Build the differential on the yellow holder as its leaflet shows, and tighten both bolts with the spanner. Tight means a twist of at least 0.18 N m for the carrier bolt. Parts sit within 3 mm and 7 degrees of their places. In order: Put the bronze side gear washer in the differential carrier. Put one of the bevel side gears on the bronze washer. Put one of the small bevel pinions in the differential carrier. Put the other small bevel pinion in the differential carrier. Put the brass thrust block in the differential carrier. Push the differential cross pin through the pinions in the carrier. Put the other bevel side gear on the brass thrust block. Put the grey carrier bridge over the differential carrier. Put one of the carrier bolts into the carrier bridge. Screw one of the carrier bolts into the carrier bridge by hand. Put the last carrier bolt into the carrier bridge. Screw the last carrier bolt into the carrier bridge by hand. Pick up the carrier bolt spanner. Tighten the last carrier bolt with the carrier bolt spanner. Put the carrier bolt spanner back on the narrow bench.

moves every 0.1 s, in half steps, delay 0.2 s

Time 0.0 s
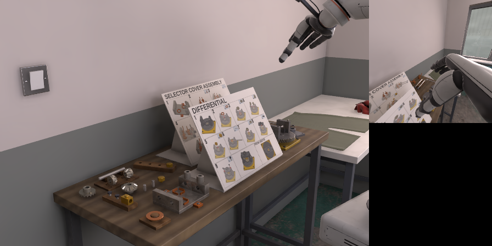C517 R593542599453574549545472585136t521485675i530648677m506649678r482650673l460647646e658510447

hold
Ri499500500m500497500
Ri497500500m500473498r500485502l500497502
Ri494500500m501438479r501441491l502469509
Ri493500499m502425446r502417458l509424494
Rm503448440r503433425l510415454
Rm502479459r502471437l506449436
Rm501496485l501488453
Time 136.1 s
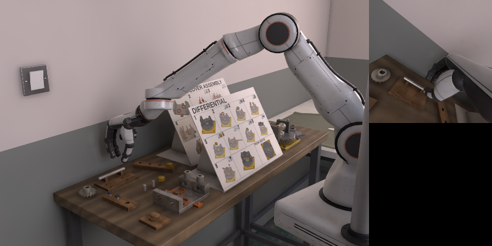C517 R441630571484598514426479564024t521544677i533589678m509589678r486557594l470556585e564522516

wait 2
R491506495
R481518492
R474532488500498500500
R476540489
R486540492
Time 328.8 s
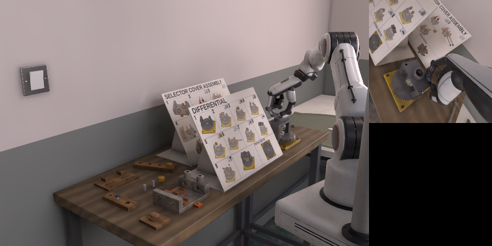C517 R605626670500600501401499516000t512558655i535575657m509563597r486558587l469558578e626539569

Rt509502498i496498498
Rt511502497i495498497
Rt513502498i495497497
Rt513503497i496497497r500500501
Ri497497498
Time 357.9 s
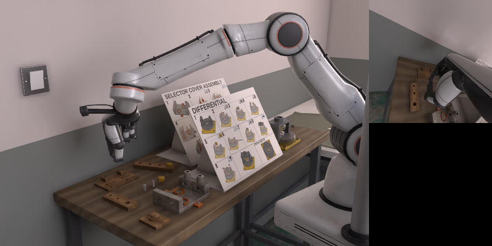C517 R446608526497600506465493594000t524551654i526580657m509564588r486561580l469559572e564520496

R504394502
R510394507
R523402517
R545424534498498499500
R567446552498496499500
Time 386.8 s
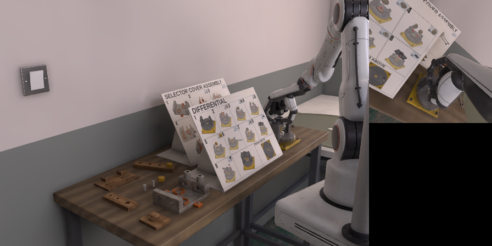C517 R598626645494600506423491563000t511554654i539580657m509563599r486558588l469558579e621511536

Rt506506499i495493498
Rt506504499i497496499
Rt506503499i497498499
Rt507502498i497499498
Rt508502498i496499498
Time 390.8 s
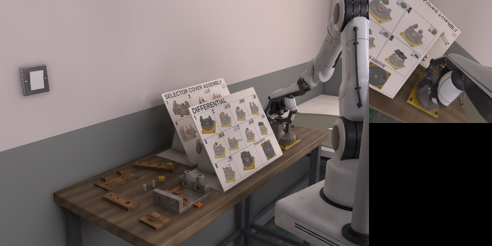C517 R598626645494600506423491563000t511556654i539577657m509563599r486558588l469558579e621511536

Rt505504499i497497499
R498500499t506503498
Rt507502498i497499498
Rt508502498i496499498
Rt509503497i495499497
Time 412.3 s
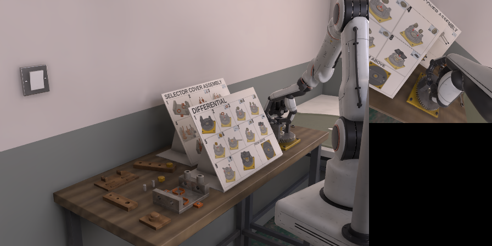C517 R598626645494600506423491563000t512557654i536574656m509563599r486558588l469558579e621512537

Rt507503498i497498498
Rt508503498i496499498
Rt509503497i495498497
Rt509503497i495498497
Rt509504497i496497497
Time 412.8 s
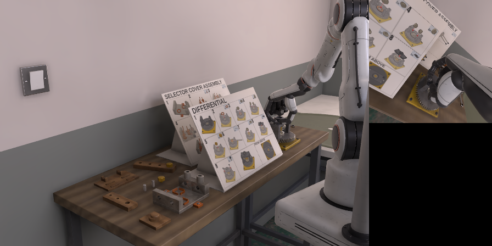C517 R598626645494600506423491563000t518553654i531579657m509563599r486558588l469558579e621511537

Rt508505498i497496498
hold
Rt503499500i498501500
Rt502496499i499505500
Rt500495499
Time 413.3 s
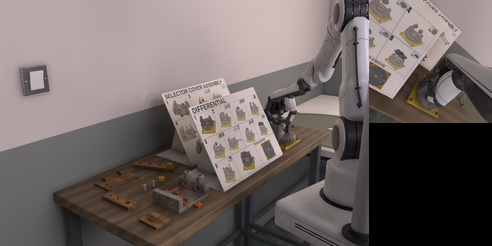C517 R598626645494600506423491563000t526552654i526581657m509563599r486558588l469558579e621511536

Rt495496500i503504500
Rt490501500i509499500
Rt487505500i512495500
Rt489507500i510494500
Rt495507500i503494500
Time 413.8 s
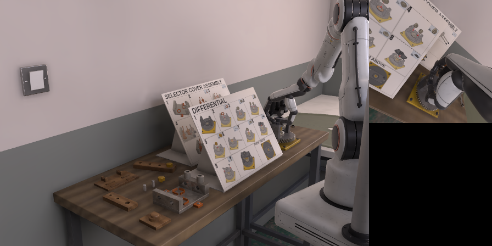C517 R598626645494600506423491563002t516550654i535583657m509563599r486558588l469558579e621512537

Rt502507499i498494498
Rt506507499i496493498
Rt506505499i496495498
Rt506504499
Rt507503498i497498498
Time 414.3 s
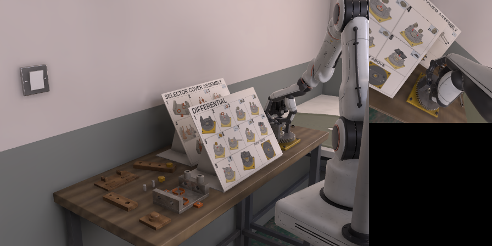C517 R598626645494600506423491563000t512557654i536575656m509563599r486558588l469558579e621512537

Rt508502498i497498498
Rt509502498i496498498
Rt509503497i495498497
Rt509504497i494498497
Rt508504497i495497498
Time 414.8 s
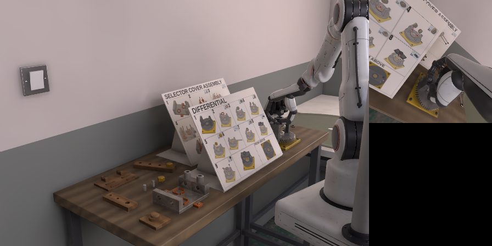C517 R598626645494600506423491563000t519553655i532579657m509563599r486558588l469558579e621512537

Rt507505498
Rt503499500i498501500
Rt502497500i499503500
Rt501495499i499505500
Rt498496500i501504500
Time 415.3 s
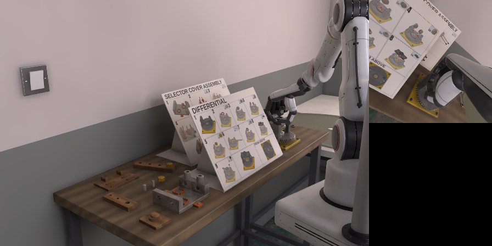C517 R598626645494600506423491563000t526551654i526581657m509563599r486558588l469558579e621511536

Rt492499500i507501500
Rt487504500i511497500
Rt487507500i511494500
Rt492507500i506494500
Rt500506499i501494499
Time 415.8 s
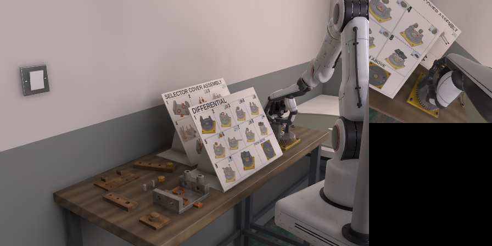C517 R598626645494600506423491563000t511553654i538580657m509563599r486558588l469558579e621512537

Rt505507499i497493498
Rt506507499i495493498
Rt506504499i496496499
Ri497498499
Rt506503498i497498498
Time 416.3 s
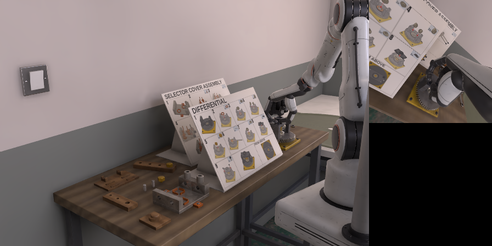C517 R598626645494600506423491563000t512557655i536575657m509563599r486558588l469558579e621511536

Rt507503498i497498498
Rt508503497
Ri497498497
Rt507504497i497497497
Ri497497497
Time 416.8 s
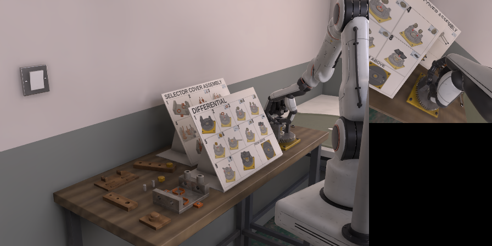C517 R598626645494600506423491563000t517553654i533578657m509563599r486558588l469558579e621512537

Rt505504498
Rt500498500i499502500
Rt499495500i501505500
Rt498495500i502505500
Rt496498500i504502500
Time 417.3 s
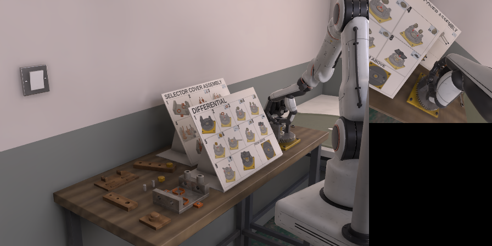C517 R598626645494600506423491563001t519550654i531583657m509563599r486558588l469558579e621512537

Rt493503500i506498500
Rt493505500i507495500
Rt495506500i504495500
Rt499505499i500495499
Rt504506499i497494499
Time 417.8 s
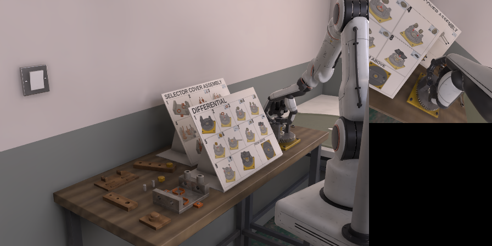C517 R598626645494600506423491563000t511553654i539579657m509563599r486558588l469558579e621512537

Rt506507499i495494498
Rt506505499
hold
hold
Rt506504498
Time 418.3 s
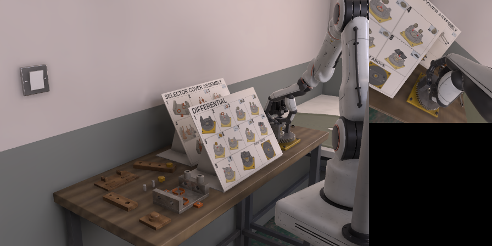C517 R598626645494600506423491563000t512557654i536575656m509563599r486558588l469558579e621511536

Ri498497498
Rt506504498
Rt506504498i498497498
hold
Ri498497498
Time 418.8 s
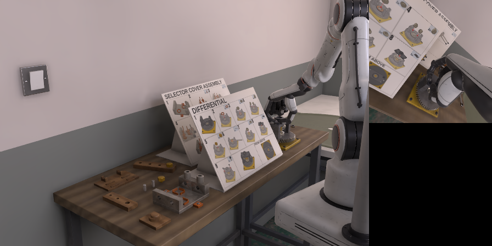C517 R598626645494600506423491563000t513555654i535576657m509563599r486558588l469558579e621511536

Rt504505498
Rt501503498i500499498
Rt498499499i503502499
Rt497498499i503504500
Rt500496500i500506501
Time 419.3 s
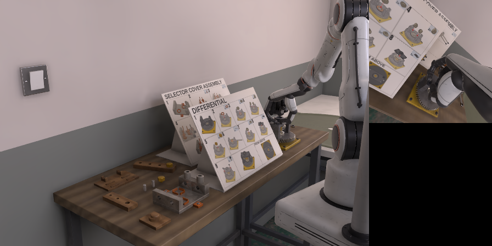C517 R598626645494600506423491563000t513555654i537578656m509563599r486558588l469558579e621512537

Rt505494500i495506500
Rt510494500i491505500
Rt510496500i491503500
Rt499501500i501500500m500500501
Rt502500501i497501500m500499505r500500503l500498503
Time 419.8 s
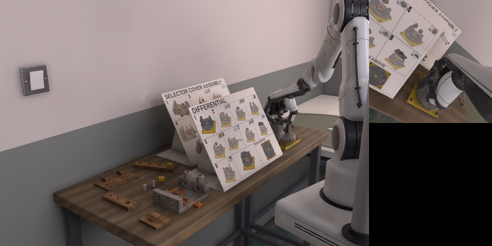C517 R598626645494600506423491563005t522547654i528585656m509563599r486558588l469558579e621512537

Rt503499501m500499506r500498504l501498504
Rt505503500i496498500r500499505l501498504
Rt501505500i499495500
Rt500505500
Rt500504500i500495500
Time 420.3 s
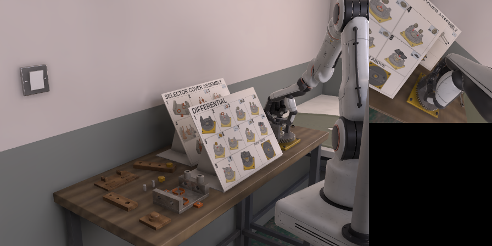C517 R598626645494600506423491563000t524551655i526583657m509561605r486557594l470556584e621512537

Rt500498500i500495500
Rt500500499i500499499r499500499
Rt501502498i501497498m500500498r499501497l500500498
Rm500499495r500500496l500500496
Rt501504499i501496499r500500496
Rm500500495r500500496l501501496
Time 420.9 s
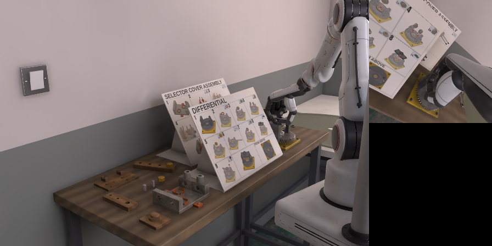C517 R598626645494600506423491563000t524551654i526581656m509562604r486557592l470556583e621512537

Rm500500495r500500496l501501497
Rm500500496r500501496l501501497
Rm500501496r500501496l500501497
hold
Rm500502498r500502498l500501498
